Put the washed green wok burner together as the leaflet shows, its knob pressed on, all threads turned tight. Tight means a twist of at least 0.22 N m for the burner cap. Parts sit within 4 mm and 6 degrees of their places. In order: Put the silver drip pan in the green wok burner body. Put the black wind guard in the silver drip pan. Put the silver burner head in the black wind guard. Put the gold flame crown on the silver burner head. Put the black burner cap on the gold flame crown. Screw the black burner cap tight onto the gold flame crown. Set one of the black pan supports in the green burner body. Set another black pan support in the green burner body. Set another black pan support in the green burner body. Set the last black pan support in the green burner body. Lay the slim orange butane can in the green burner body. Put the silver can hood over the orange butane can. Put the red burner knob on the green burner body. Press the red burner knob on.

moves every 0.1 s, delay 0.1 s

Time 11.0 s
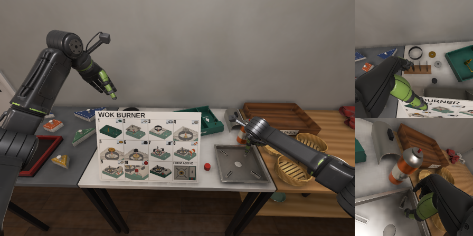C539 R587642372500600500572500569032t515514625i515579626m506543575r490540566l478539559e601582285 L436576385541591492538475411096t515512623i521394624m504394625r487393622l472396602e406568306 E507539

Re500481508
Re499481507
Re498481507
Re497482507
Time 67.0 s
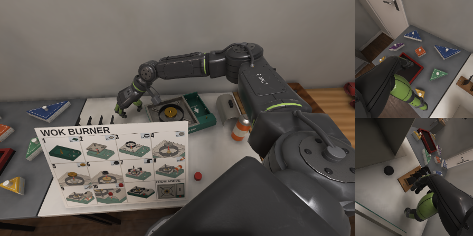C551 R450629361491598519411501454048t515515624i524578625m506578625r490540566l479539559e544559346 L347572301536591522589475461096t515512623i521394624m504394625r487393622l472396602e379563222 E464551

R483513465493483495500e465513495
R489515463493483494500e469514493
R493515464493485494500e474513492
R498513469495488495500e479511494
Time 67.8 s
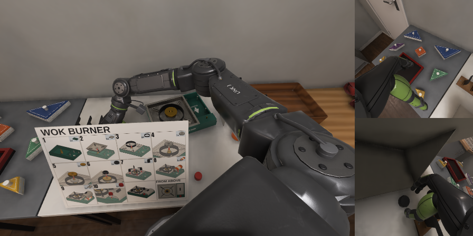C551 R442639335502600500435501424050t515515624i524579625m506579625r490540566l479539560e524567342 L347571301536591522589474461096t515512623i521394624m504394625r487393622l472396602e379563222 E464551

hold
R501502499500500501500
R501508498500501502500
R501515498
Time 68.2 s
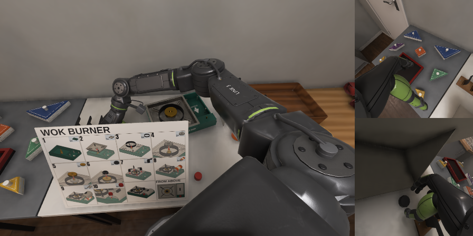C551 R442639335501600500435501424050t515515624i524579625m506579625r490540566l479539560e524568342 L347571301536591522589474461096t515512623i521394624m504394625r487393622l472396602e379563222 E464551

R501518498500500501500
R501517499
R501514500
R501510500
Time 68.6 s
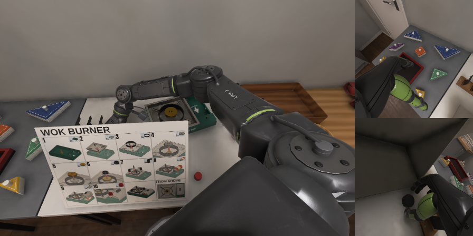C551 R441646335500600499435499424050t515515624i524579625m506579625r490540566l479539560e523573341 L347571301536591522589475461096t515512623i521394624m504394625r487393622l472396602e379563222 E464551

R501504499
R502500499
hold
Rt500505500i500495500m500495500
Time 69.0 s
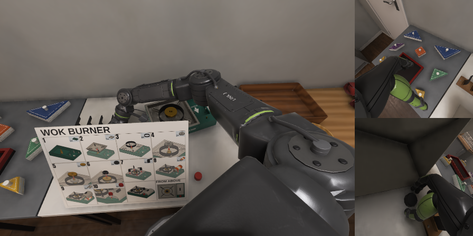C551 R441650335500600499435500424050t515514624i524579625m506579625r490540566l479539560e523574340 L347571301536591522589474461096t515512623i521394624m504394625r487393622l472396602e379563222 E464551

hold
Rt500505500i500495500
Rt500505500i500495500m500496500
Ri500495500m500496500
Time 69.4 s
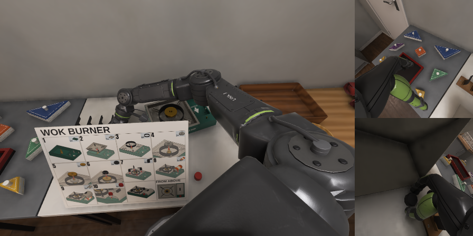C551 R442650335500600500435500424041t515518625i524575625m506574625r490540566l479539560e523574340 L347571301536591522589475461096t515512623i521394624m504394625r487393622l472396602e379563222 E464551

Rt500504500i500495500m500496500
Rt500505500i500495500m500496500
Rt500505500i500495500m500496500
Rt500501500i500500499m500495500
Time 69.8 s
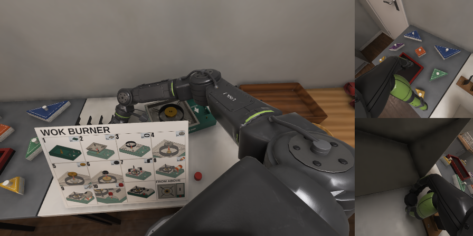C551 R442650335500600500435500424033t515521625i524569626m506570625r490540566l479539560e523574340 L347571301536591522589474461096t515512623i521394624m504394625r487393622l472396602e379563222 E464551

Rt501509498i499496499m500497499r500500499l500500499
Rt502520494i499490497m500493497r500500497l500500497
Rt503530490i498485496m500489495l501500497
R502496500t502529491i498485496m500488495r500500497
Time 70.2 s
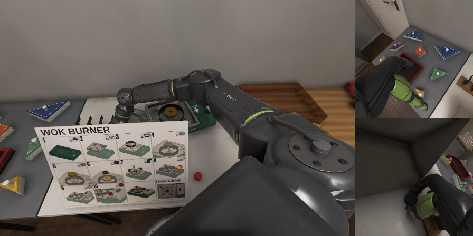C551 R442650335500600500435500424030t515524624i524568625m506568625r490540565l478539558e523574340 L347571301536591522589474461096t515512623i521394624m504394625r487393622l472396602e379563222 E464551

R504488501500502501500i498484496r500500497l501501497
R508480504500506501500t502526492i498485496r500500497
R518475510499511500500t501520495i499488497m500492497r500500497e525482510
R527473516499515500500r500500497l500500498e534478511
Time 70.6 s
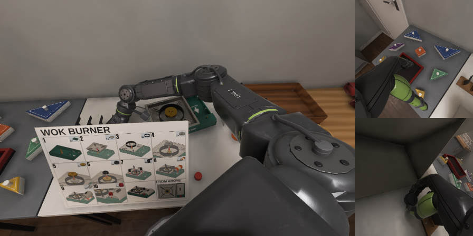C551 R444644336499600499430499428029t515524624i524568625m506568625r490540561l479540555e527572342 L347571301536591522589474461096t515512623i521394624m504394625r487393622l472396602e379563222 E464551

R532473520500517500500t502521494l500500498
R534473521500517500500t502525493i498487497m499490497r500501497l500500498
R536475522500517500500t503527491i497486496m499489496l500501498
R537477522500517500500t503529491i497485496m500488496
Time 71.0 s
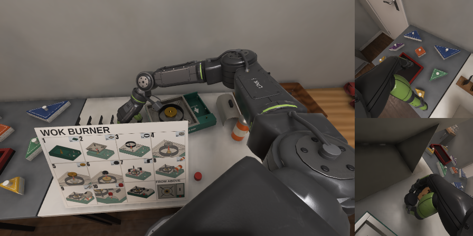C551 R457633345499600499414499448029t515524624i524568626m506568625r490540558l479540552e544563345 L347571301536591522589474461096t515512623i521394624m504394625r487393622l472396602e379563222 E464551

R537480523499517500500i498484495r500501499e539484496
R537483523499517500500t503528491l500501499
R537486522500518500500
R536489521500517499500r499501499
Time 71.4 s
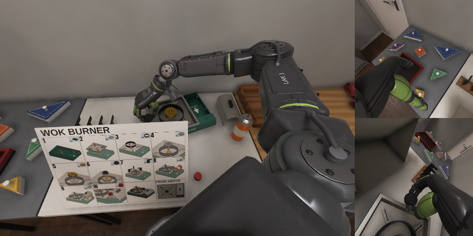C551 R473625355499600499404499472029t515524624i525568625m507568625r490541557l478541551e562556344 L347572301536591522589475461096t515512623i521394624m504394625r487393622l472396602e378563222 E464551

R533492520500517499500t503522494i498488497m499491497
R530496519500517500500t502520495i498489497m499492497r499501499
R528501517500517500500
R523504514500516500500r500501500e515496493
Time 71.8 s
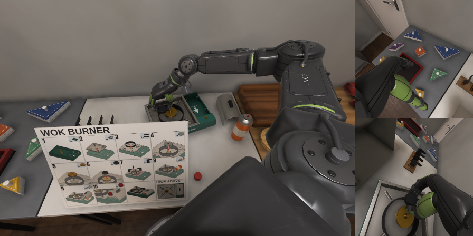C551 R487623364499600499400499499029t515524624i524568626m506568625r490542556l478542551e576554339 L346572301536591522589475461096t515512623i521394624m504394625r487393622l472396602e378563222 E464551

R517505509500513500500
R510503506500508500500
R504502502500504499500
hold
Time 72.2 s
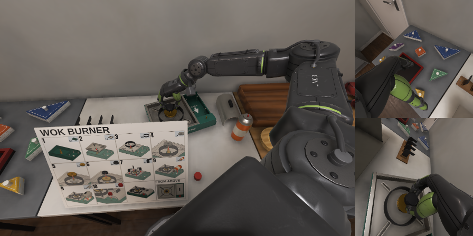C551 R493625369499600499401499515029t515524625i524568625m506568625r490543556l478542551e582553336 L346571301536591522589475461096t515512623i521394624m504394625r487393622l472396602e378563222 E464551

hold
hold
hold
R501505500497500500500
R501512502495500499500
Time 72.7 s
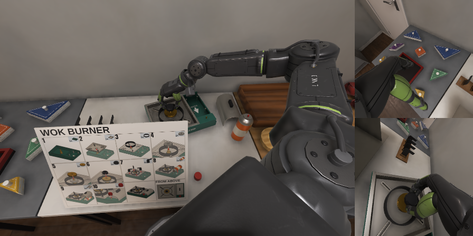C551 R493625369500600499401500516029t515524625i524568625m506568625r490543556l478542551e582553336 L346571301536591522589475461096t515512623i521394624m504394625r487393622l472396602e378563222 E464551

R501513502496500499500
R500510500
R501505499
hold
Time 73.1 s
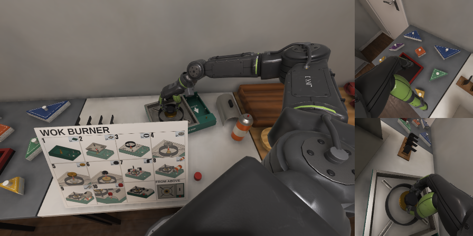C551 R493631369501600494401502516029t515523625i524568625m506567624r490543556l478542551e579555337 L346571301536591522589475461096t515512623i521394624m504394625r487393622l472396602e378563222 E464551

Rt503524493i498488497
Rt503527492i498486496m500490497
R501501499500502499500t504530490i497485495m500489496
R501501499500511499500i497484495
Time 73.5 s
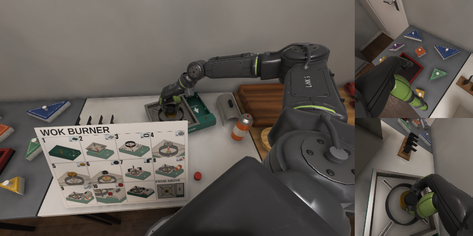C551 R493631369501600494401502516029t515524624i524568625m506567624r490543556l478542551e579555338 L346571301536591522589475461096t515512623i521394624m504394625r487393622l472396602e378563222 E464551

R501501498500522499500
R501501498500527498500
R501501498500528498500
R501501498500529499500
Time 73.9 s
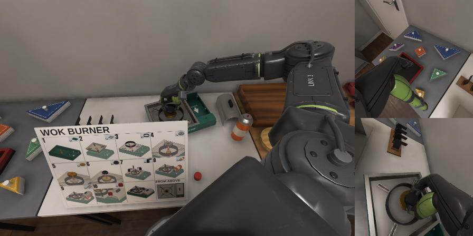C551 R493631370501600494409504541029t515524624i523568625m506567624r490543556l478542551e580553337 L346571301536591522589475461096t515512623i521394624m504394625r487393622l472396602e378563222 E464551

R501501498500532499500
R501501498500535498500
R501501499500537498500
R501501499500539498500
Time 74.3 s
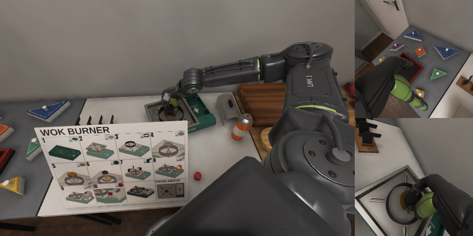C551 R494631369501600494437505578029t515524624i523568625m506567624r490543556l478542551e579554337 L346571301536591522589475461096t515512623i521394624m504394625r487393622l472396602e378563222 E464551

R501501499500541498500
R501501499500541498500e467503513
R501501499500540497500
R501501499500540497500
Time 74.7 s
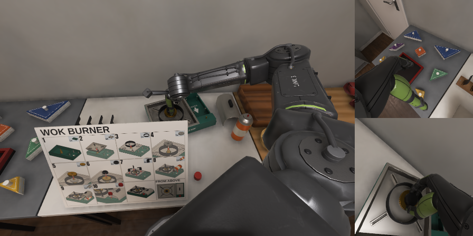C551 R494630369499600494491505599029t515524625i523567625m506567624r490543556l478542551e570556342 L346571301536591522589475461096t515512623i521394624m504394625r487393622l472396602e378563223 E464551

R501501499500541498500
R501501499500541498500
R501501499500540498500
R501501499500536498500e471507502
